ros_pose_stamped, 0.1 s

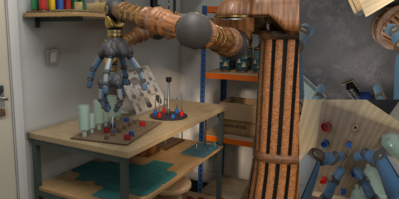R 656 99 969, 1 -5 -100, 84 -54 3, 35, tips 0 -27 179, 28 0 179, 0 28 179, -27 0 179. L 503 447 1135, 0 0 -100, 0 -100 0, 195, tips 0 110 179, 110 0 179, 0 -110 179, -110 0 179. Base. Camera -25 1847 1357, 27 -95 -18, -96 -27 0
right_pose: {position: {x: 0.6565, y: 0.0990, z: 0.9694}, orientation: {x: 0.876, y: 0.481, z: -0.008, w: 0.024}}
right_gripper: {position: 0.0354}
right_thumb: {thumb_x: 0.0000, thumb_y: -0.0272, thumb_z: 0.1790}
right_index: {index_x: 0.0276, index_y: -0.0001, index_z: 0.1790}
right_middle: {middle_x: -0.0003, middle_y: 0.0277, middle_z: 0.1788}
right_ring: {ring_x: -0.0274, ring_y: -0.0004, ring_z: 0.1787}
left_pose: {position: {x: 0.5027, y: 0.4470, z: 1.1355}, orientation: {x: 1.000, y: 0.000, z: -0.001, w: 0.000}}
left_gripper: {position: 0.1954}
left_thumb: {thumb_x: 0.0000, thumb_y: 0.1097, thumb_z: 0.1788}
left_index: {index_x: 0.1098, index_y: 0.0000, index_z: 0.1788}
left_middle: {middle_x: 0.0000, middle_y: -0.1097, middle_z: 0.1789}
left_ring: {ring_x: -0.1098, ring_y: 0.0000, ring_z: 0.1788}
base: {forward: 0.0000, left: 0.0000, turn_left: 0.000}

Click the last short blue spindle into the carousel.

right_pose: {position: {x: 0.6559, y: 0.0985, z: 0.9555}, orientation: {x: 0.876, y: 0.481, z: -0.008, w: 0.024}}
right_gripper: {position: 0.0260}
right_thumb: {thumb_x: 0.0000, thumb_y: -0.0222, thumb_z: 0.1790}
right_index: {index_x: 0.0233, index_y: -0.0001, index_z: 0.1789}
right_middle: {middle_x: -0.0003, middle_y: 0.0234, middle_z: 0.1788}
right_ring: {ring_x: -0.0224, ring_y: -0.0004, ring_z: 0.1787}
left_pose: {position: {x: 0.5028, y: 0.4470, z: 1.1354}, orientation: {x: 1.000, y: 0.000, z: -0.001, w: 0.000}}
